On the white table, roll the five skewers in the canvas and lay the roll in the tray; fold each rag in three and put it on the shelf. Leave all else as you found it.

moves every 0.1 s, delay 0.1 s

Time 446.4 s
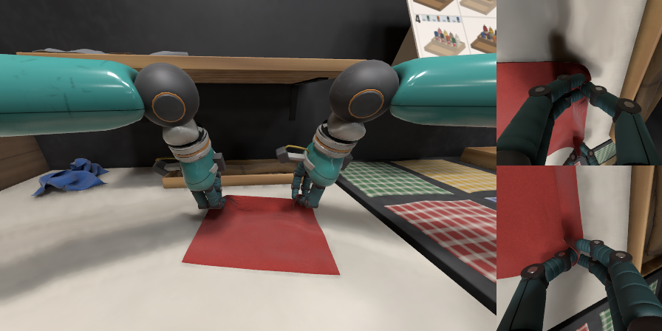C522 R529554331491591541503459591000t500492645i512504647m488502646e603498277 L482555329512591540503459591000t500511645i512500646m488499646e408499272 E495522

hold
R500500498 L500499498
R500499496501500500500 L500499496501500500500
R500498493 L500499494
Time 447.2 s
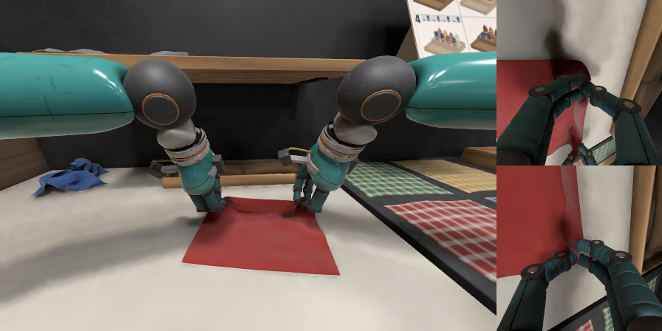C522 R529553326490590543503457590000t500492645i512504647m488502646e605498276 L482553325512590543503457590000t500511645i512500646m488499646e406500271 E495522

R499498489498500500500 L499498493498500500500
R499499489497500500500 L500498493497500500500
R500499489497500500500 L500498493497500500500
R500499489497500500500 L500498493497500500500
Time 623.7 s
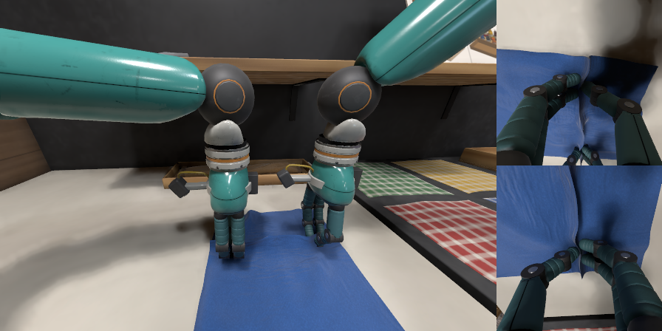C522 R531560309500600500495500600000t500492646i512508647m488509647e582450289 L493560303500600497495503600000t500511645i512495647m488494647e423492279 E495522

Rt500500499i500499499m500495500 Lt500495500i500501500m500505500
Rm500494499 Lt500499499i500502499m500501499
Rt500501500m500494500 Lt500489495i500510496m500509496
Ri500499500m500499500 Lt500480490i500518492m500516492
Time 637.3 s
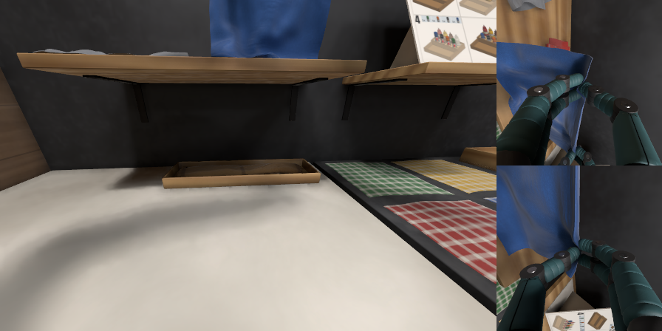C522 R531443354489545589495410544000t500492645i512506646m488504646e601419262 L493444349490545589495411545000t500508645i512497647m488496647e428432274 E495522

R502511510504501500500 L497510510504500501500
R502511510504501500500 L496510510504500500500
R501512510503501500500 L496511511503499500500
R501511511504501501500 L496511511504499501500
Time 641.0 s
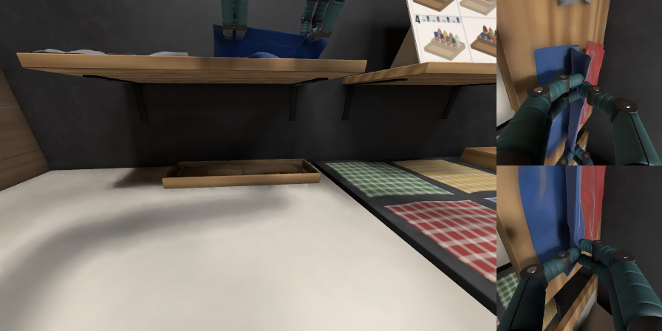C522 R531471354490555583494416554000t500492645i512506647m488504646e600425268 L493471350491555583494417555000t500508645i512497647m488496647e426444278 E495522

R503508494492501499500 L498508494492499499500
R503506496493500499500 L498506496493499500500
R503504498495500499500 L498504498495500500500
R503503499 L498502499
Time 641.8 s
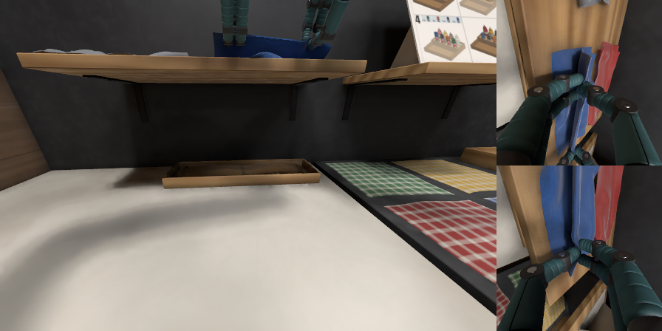C522 R531474352491563577493422562000t500492645i512506647m488504646e600425267 L493474348492563577493422563000t500508645i512497647m488496647e427444279 E495522

L498500501
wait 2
R502499502501501500500 L497498502501499500500
R502496504502501500500 L497495503502499500500
R502494505504500500500 L497493505504500501500
R502492506505500500500 L497491507506500501500
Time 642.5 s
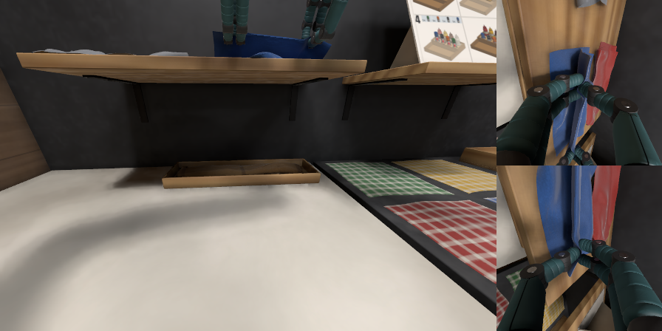C522 R531472353491560580493420559000t500492645i512506647m488504646e600425267 L492472349491560579494420560000t500508645i512497647m488496647e427443278 E495522

R502491507505501500500 L497490507506499501500
R502490507506501501500 L497490507506499501500
R502491507506500501500 L497491507506499501500
R502492508506500501500 L497491508506500501500
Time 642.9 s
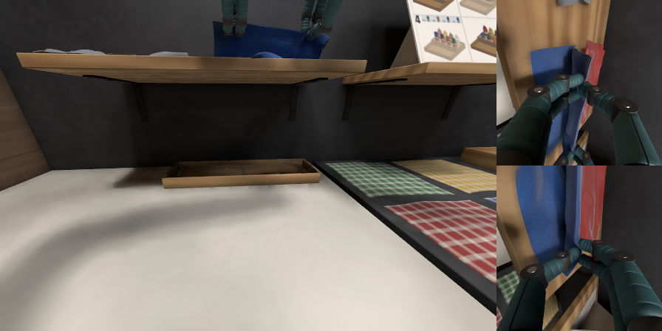C522 R531467356490552585494415552000t500492645i512506647m488504646e600425267 L492467352491552585494415552000t500508645i512497647m488496647e427442278 E495522

R502491508506501500500 L497491508506500501500
R502491508506501500500e499499500 L496491508506499501500
R502492509507501501500e499499500 L496491508506499501500
R502492509507501501500 L497491509507500500500
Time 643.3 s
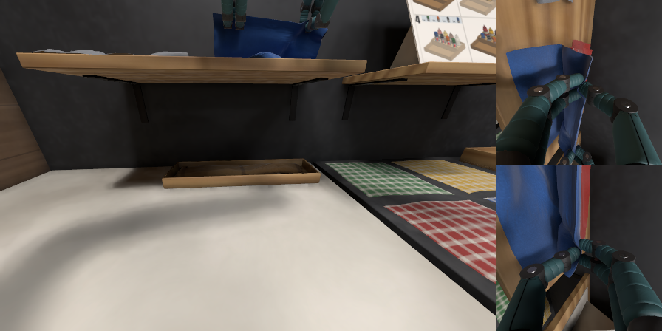C522 R531464359490545589495411545000t500492645i512506647m488504646e600425268 L492464355490545589496411545000t500508645i512497647m488496647e427442278 E495522

R502493509506501500500 L497492509507499500500
R502493510506500500500 L496492510506499501500
R502493510506500501500 L496492510506500501500
R502493510506501501500 L496493510506500501500
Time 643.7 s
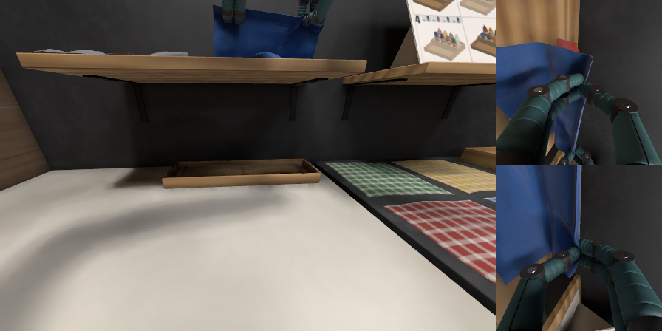C522 R530460363489536593496407536000t500492645i512506647m488504646e600426269 L492460359490537593496407536000t500508645i512497647m488496647e427442278 E495522

R502494511505501500500 L496494511506499501500
R502495512505501500500 L496495511505499501500
R502496512505501501500 L496496512505499500500
R503498511505501501500 L497497511504499500500
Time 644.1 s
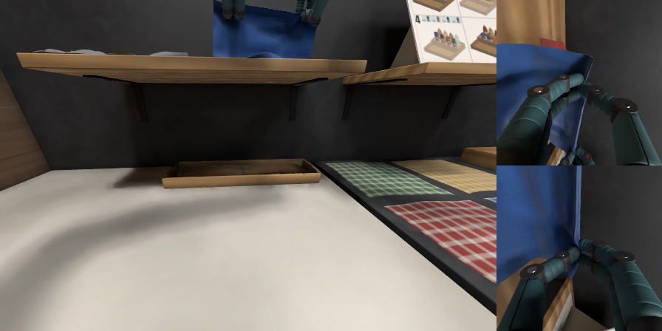C522 R530457367489529595497404528000t500492645i512506647m488504646e598428271 L491457363490529595498404529000t500507645i512497647m488496647e428443279 E495522

R503499509 L497498509503500500500
R503500507502501500500 L496499506502500500500
R502500504 L496500503501499500500
hold
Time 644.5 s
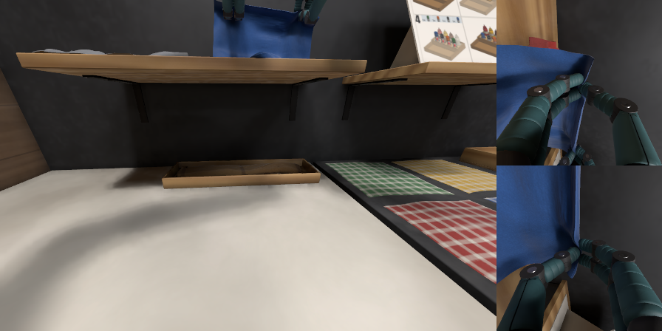C522 R529456370489524596497403524000t500492645i512506647m488504646e598429272 L491456366490525596497403525000t500507645i512497647m488496647e429444279 E495522

hold
hold
L497500501
hold
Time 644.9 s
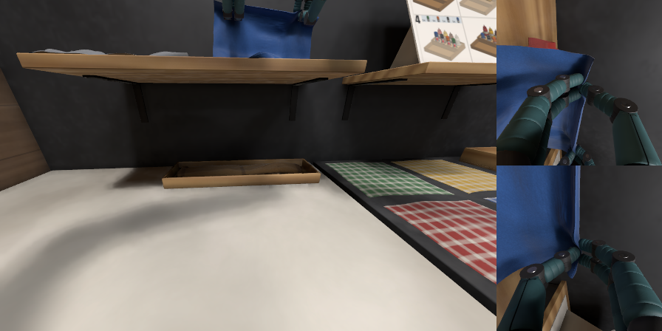C522 R529456370489524596497403524000t500492645i512506647m488504646e598429272 L491456366490525596497403525000t500507645i512497647m488496647e429444279 E495522

hold
hold
hold
R504503501 L497502501
R504505501499501500500 L497504501
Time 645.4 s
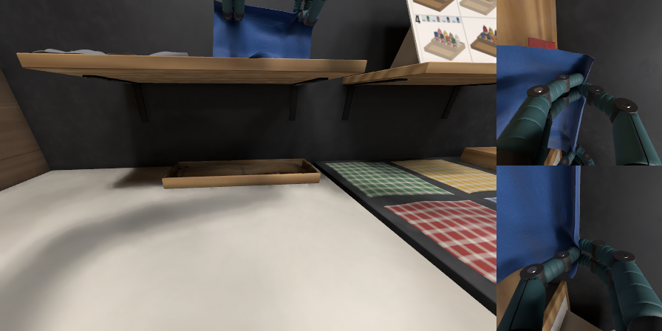C522 R529456370489524596497403524000t500492645i512506647m488504646e598429272 L491456366490525596497403525000t500507645i512497647m488496647e429444279 E495522

R503508500498501500500 L497508500498499500500e499499500
R503510499497501499500 L497510499496499500500
R504511498495501499500e499496498 L497510498495500500500
R504509497494500499500 L498509496495500499500
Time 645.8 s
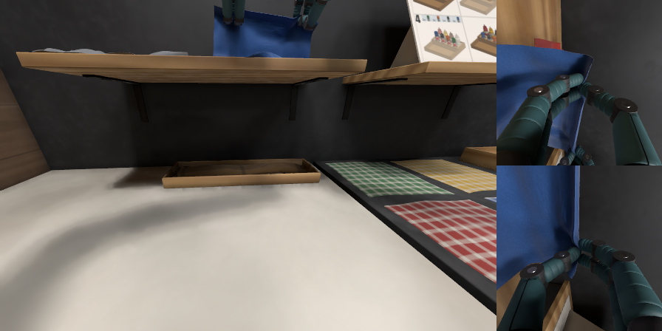C522 R530460369489528595497404528000t500492645i512506647m488504646e597429272 L491460365490529595498404529000t500507645i512497647m488496647e429443279 E495522

R503509495493500499500 L497508495494499499500
R504510494492501499500 L498509494492499499500
R504508493492501499500 L498507493492499499500
R504507492493501499500 L498506492493499499500
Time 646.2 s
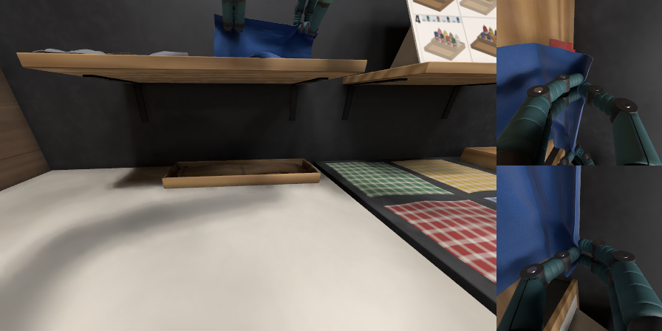C522 R530463367489537592495407537000t500492645i512506647m488504646e597427271 L491463363490537592496407537000t500507645i512497647m488496647e428443279 E495522

R504507492494501499500 L498506491494500500500
R504507492495501499500 L498506492495500500500
R504507491495501500500 L498506492495499499500
R504507491495501500500 L498507491495499499500
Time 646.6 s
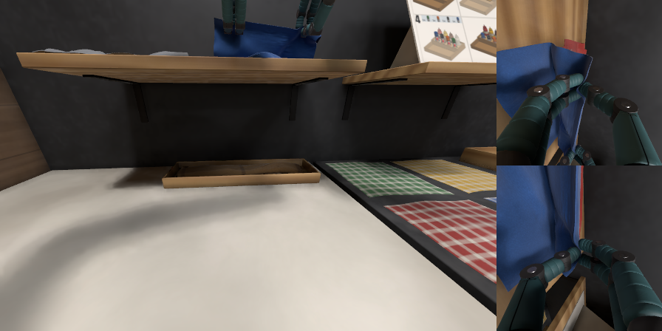C522 R530466363490544589495410544000t500492645i512506647m488504646e598426270 L492466359491545589496411545000t500508645i512497647m488496647e428443279 E495522

R504507492495500499500 L498506492495499500500
R504507492495500499500 L498507492495499500500
R504508492495501499500 L499507492495499499500
R504508492495501499500 L498507492495499499500
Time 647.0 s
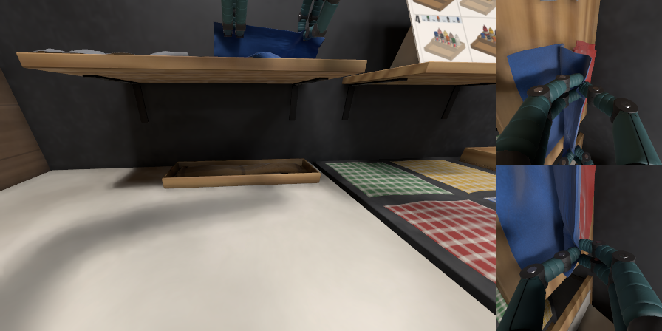C522 R531469358490551585494414551000t500492645i512506647m488505646e599425269 L492469354491552585495414551000t500508645i512497647m488496647e427443279 E495522

R503508492495501499500 L498507492495500500500
R503508492494501499500 L498508492495500500500
R503508492493500499500e500496497 L498508492494499499500
R504507493493500499500 L498507492493499499500
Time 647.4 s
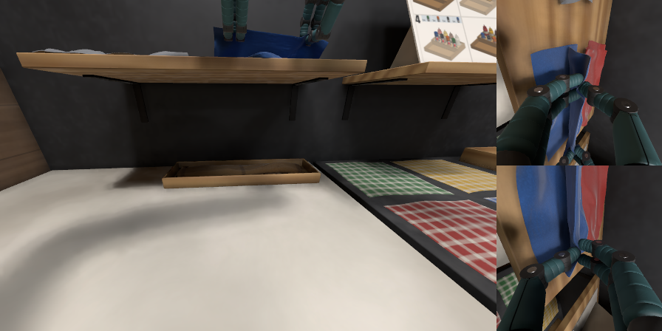C522 R531472355491557582493418556000t500492645i512506647m488505646e600425268 L492472351491557582494418557000t500508645i512497647m488496647e427443279 E495522

R503506494494501499500 L498506494494499499500
R503504496496501499500 L498504497496499500500
hold
L498501500499500500500
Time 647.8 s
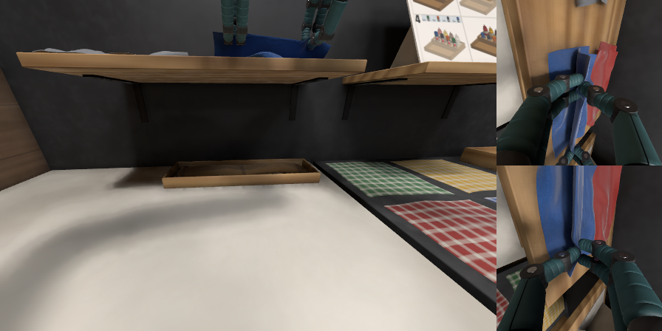C522 R531474352491562578493422562000t500492645i512506647m488505646e599424267 L493474348491562578493422562000t500508645i512497647m488496647e427443279 E495522

R502501501499501500500
hold
hold
R503498501500500500500 L497498501
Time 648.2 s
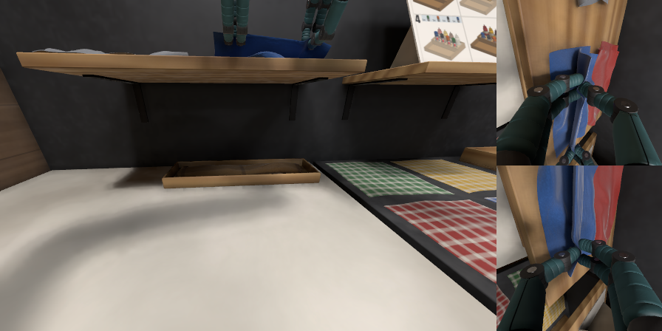C522 R531474353491563577493422562000t500492645i512506647m488505646e599424268 L493474348492563577493422562000t500508645i512497647m488496647e427443279 E495522

R503494502501500500500 L497494502500499500500
R502489502502500500500 L497488503502499500500
R502485503502501500500 L497484503503499501500
R502482503502501500500 L497482503503499501500
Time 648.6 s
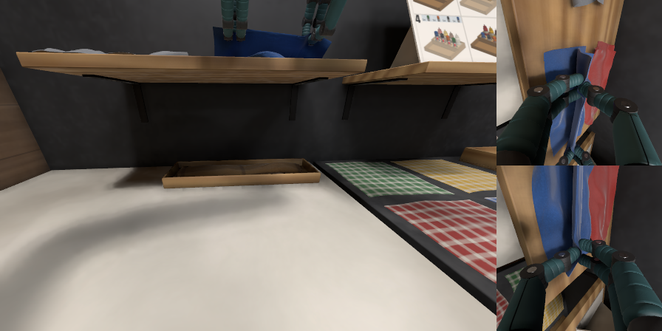C522 R531469353491561579493420560000t500492645i512506647m488505646e599423267 L493469349491561579494420560000t500508645i512497647m488496647e427441278 E495522

R502482503503500500500 L498482503
R503483502503500500500 L498482501502500500500
R503482500e500493494 L498481500503499500500
R503482499502501500500 L497481499
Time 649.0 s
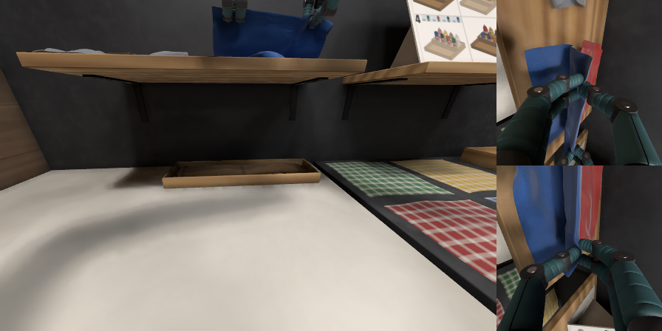C522 R531462354490558581493418557000t500492645i512506647m488505646e600421265 L493462350491558581494419558000t500508645i512497647m488496647e428438277 E495522

R503482499502501500500 L498482498502499501500
R503482499502500500500 L498482499502499501500
R503482499502500500500 L498482499502499500500
R503482498502500500500 L498482497502499500500
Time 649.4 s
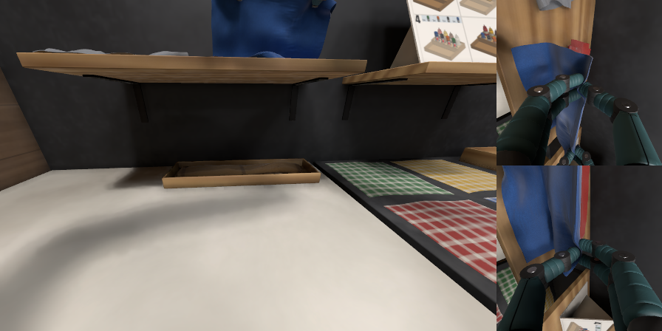C522 R531454353490555583493416555000t500492645i512506647m488505646e600419263 L493454349490555583494417555000t500508645i512497647m488496647e429435275 E495522

R503483496502500500500 L498482496502499500500
R503483494 L498483494502499500500
R503484493501500500500 L498484493
R503484492e503494491 L498484492501499500500
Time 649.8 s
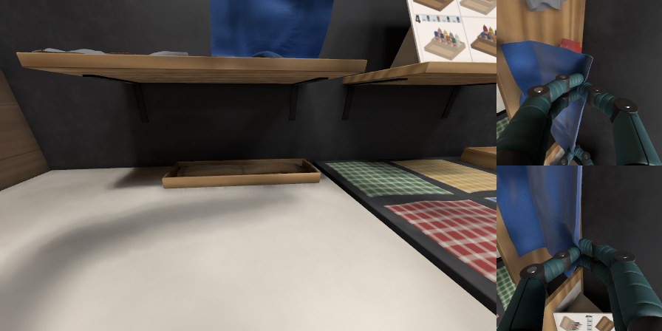C522 R532445350489552584493415552000t500492645i512506647m488505646e601418260 L493446346490553584494415552000t500508645i512497647m488496647e430431274 E495522

R503484491501501500500e503494491 L498485491
R503485491501501500500e504496492 L498485490501500500500
R503487491501500500500e502496493 L498486490501499501500
R503486491 L499486490501499501500
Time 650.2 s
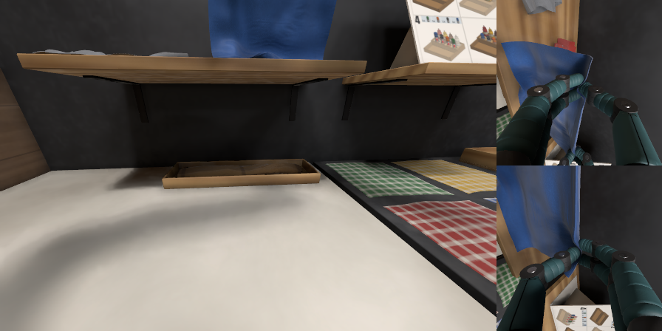C522 R532440347489551585494414550000t500492645i512506647m488505646e602416257 L493440342490551585494414551000t500508645i512497647m488496647e430428272 E495522

R504486489 L500487489
R504489487 L499490487
R504494485 L499494485e497492494
R503498484500500500500 L499497484500499500500
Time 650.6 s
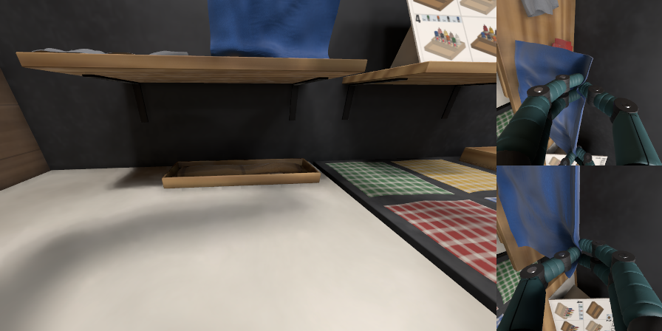C522 R533434341489550586494414550000t500492645i512506647m488505646e604414253 L494435337489551586494414550000t500508645i512497647m488496647e429424270 E495522

R503499484 L500499484
R504503485 L500504485
R503507488 L499507487
R503512491 L499511491
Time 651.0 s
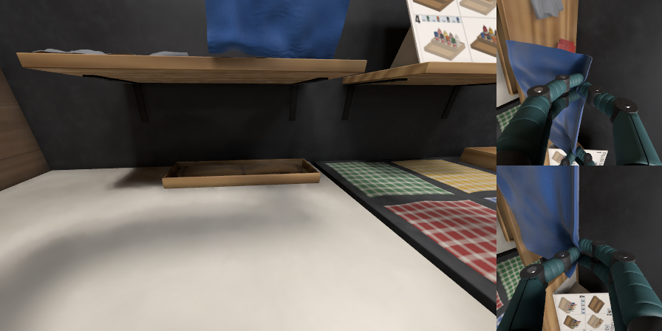C522 R533434335488550586494413549000t500492645i512506647m488505646e607415251 L495435330489550586494413550000t500508645i512497647m488496647e429423269 E495522

R502515494 L498515494
R502514497 L498514497
R502510498 L498509498
L499504499
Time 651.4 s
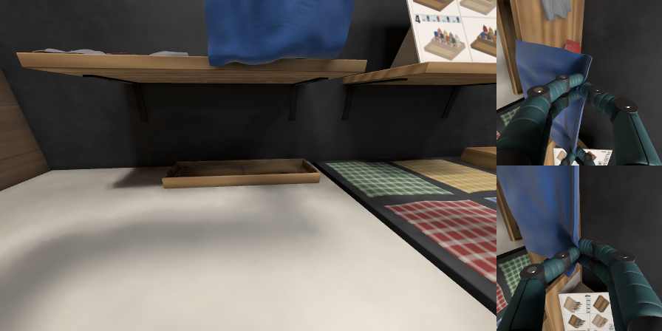C522 R533440332488550586493413549000t500492645i512506647m488505646e608416251 L495440327489550586494413550000t500508645i512497647m488496647e428425270 E495522

L499502500
hold
hold
hold
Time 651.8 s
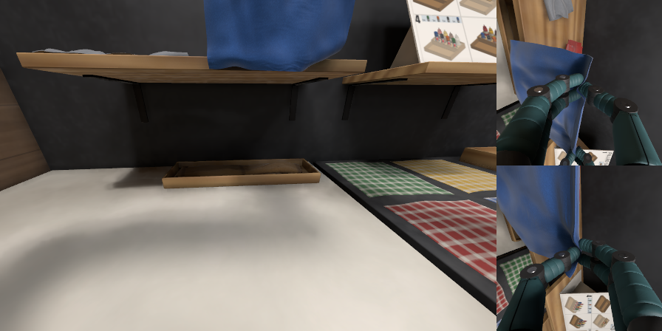C522 R533440332488550586493413550000t500492645i512506647m488505646e609416251 L495441327489550586494414550000t500508645i512497647m488496647e428425270 E495522

hold
hold
hold
R502501501
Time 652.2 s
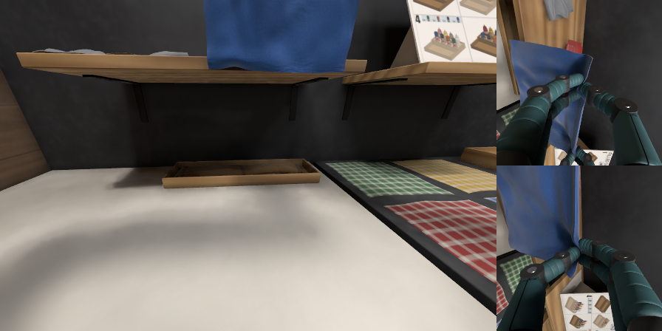C522 R533440332488550586493413550000t500492645i512506647m488505646e609416251 L495441327489550586494414550000t500508645i512497647m488496647e428425270 E495522

hold
hold
hold
hold
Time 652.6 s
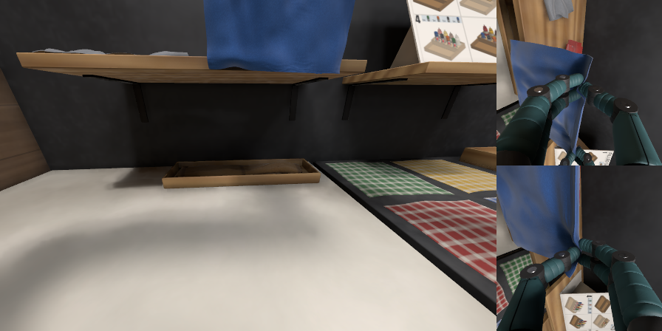C522 R533440332488550586493413550000t500492645i512506647m488505646e609416251 L495441327489550586494414550000t500508645i512497647m488496647e428425270 E495522

hold
hold
hold
hold
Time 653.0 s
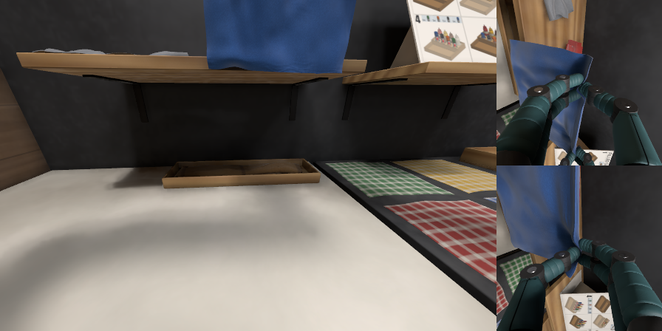C522 R533440332488550586493413550000t500492645i512506647m488505646e609416251 L495441327489550586494414550000t500508645i512497647m488496647e428425270 E495522

hold
R502501502 L498501502
R502503505 L498502505
R501505508 L497504508
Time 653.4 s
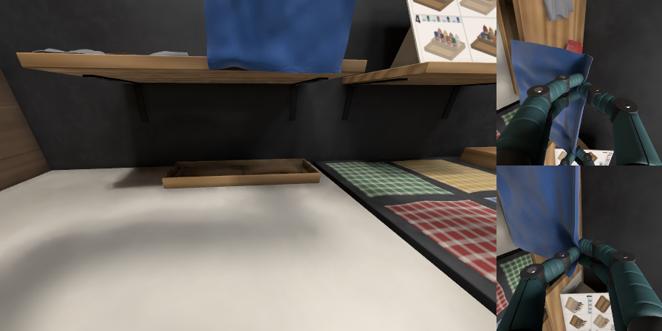C522 R533441333488550586493413550000t500492645i512506647m488505646e608416251 L495441328489550586494414550000t500508645i512497647m488496647e428425270 E495522

R501505511 L497506511
R501505512 L497505512
R501505512 L497504512
R501503513e494499505 L497503512
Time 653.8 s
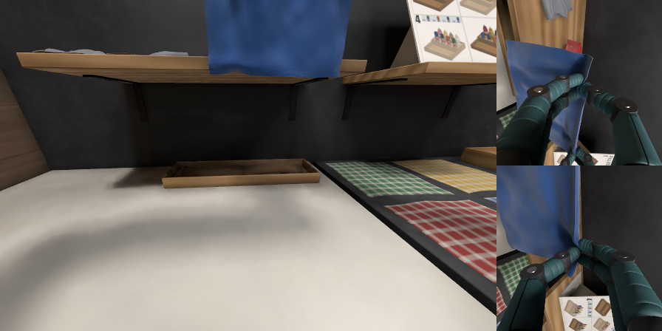C522 R533442337488550586493413550000t500492645i512506647m488505646e607417254 L494443332489550586494414550000t500508645i512497647m488496647e428427271 E495522

R501501513e494498504 L497502513
R501500513 L496501513
R501501513 L496500513
R501501513 L497501513
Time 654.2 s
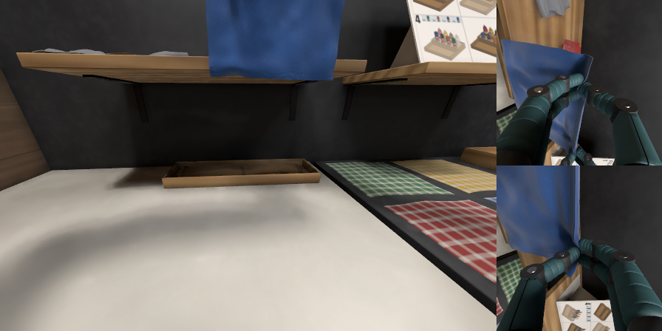C522 R532443342488550586493414550000t500492645i512506647m488505646e605417255 L494444338489550586494414550000t500508645i512497647m488496647e428428272 E495522

R501501513 L497501513
R501501513501501500500 L496501513501500500500
R501500513 L496500513
R501501513501500500500 L496500513501499500500
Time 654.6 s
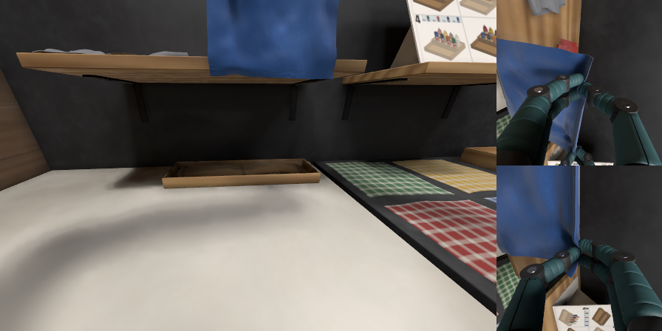C522 R532443348489549586494413549000t500492645i512506647m488505646e603417258 L493444343489550586494413549000t500508645i512497647m488496647e429430273 E495522

R502501514501500500500 L497501513501499500500
R502501514501501500500 L497501513501500500500
R501501513501501500500 L496501513502500500500
R501501510 L496501511
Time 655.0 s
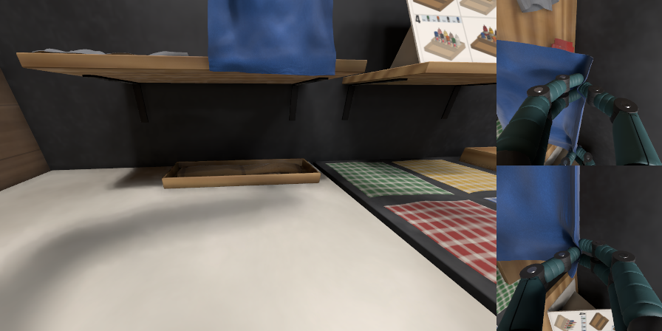C522 R531443353489548587494412548000t500492645i512506647m488505646e601418261 L493444348489548587494412548000t500508645i512497647m488496647e429431274 E495522

R502500507501500500500 L497501507
hold
hold
hold
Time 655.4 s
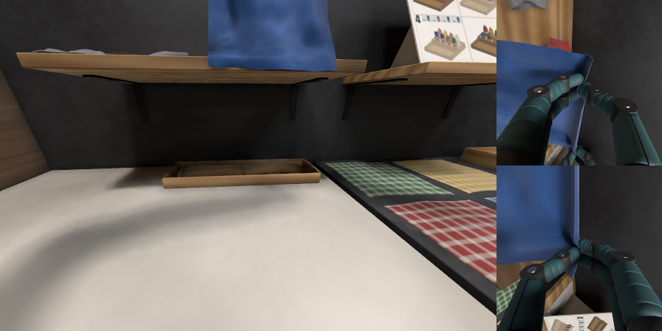C522 R531443355488547588494412546000t500492645i512506647m488505646e601418261 L493444350489547587494412547000t500508645i512497647m488496647e430431274 E495522

hold
hold
hold
hold
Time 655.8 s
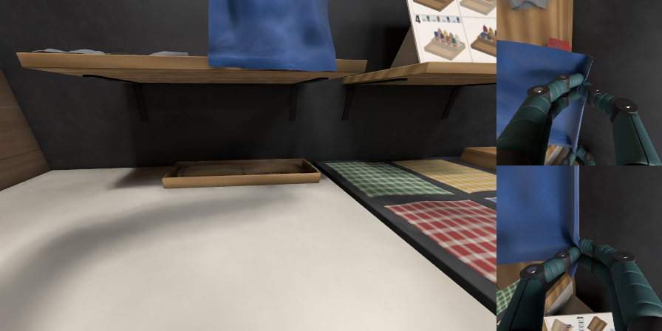C522 R531443355488547588494412546000t500492645i512506647m488505646e601418261 L493444350489547587494412547000t500508645i512497647m488496647e430431274 E495522

hold
hold
hold
hold
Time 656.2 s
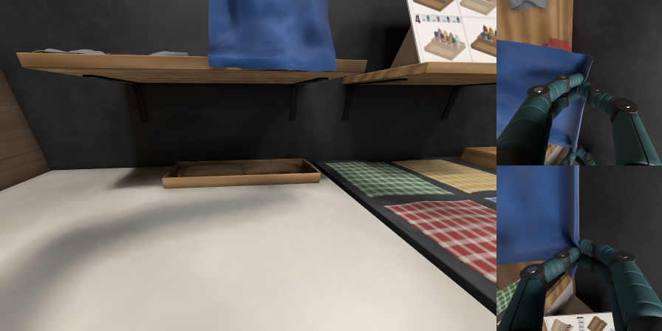C522 R531443355488547588494412546000t500492645i512506647m488505646e601418261 L493444350489547587494412547000t500508645i512497647m488496647e430431274 E495522

hold
hold
R502500501 L497499501
R502499501 L497498502
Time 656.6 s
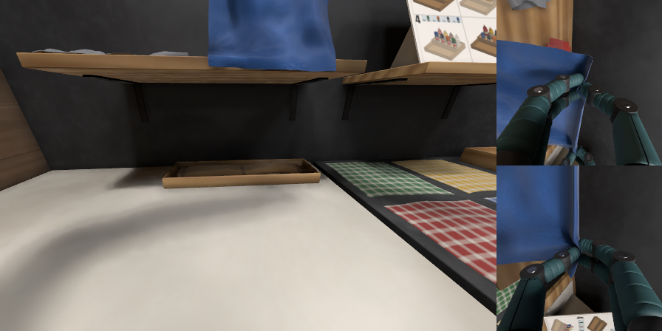C522 R531443355488547588494412546000t500492645i512506647m488505646e601418261 L493444350489547587494412547000t500508645i512497647m488496647e430431274 E495522

R503496502 L498496502
R503494502e497496498 L498495501
R502494502 L497494501
R502494501 L497494502
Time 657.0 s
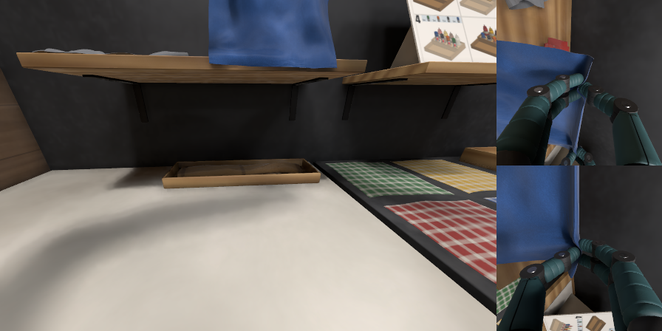C522 R531440355488547588494412546000t500492645i512506647m488505646e600417261 L493442350489547587494412547000t500508645i512497647m488496647e430431274 E495522

R502493501 L497493502
R502493502 L498494502
R502495502 L497496501
R502497501 L497497501
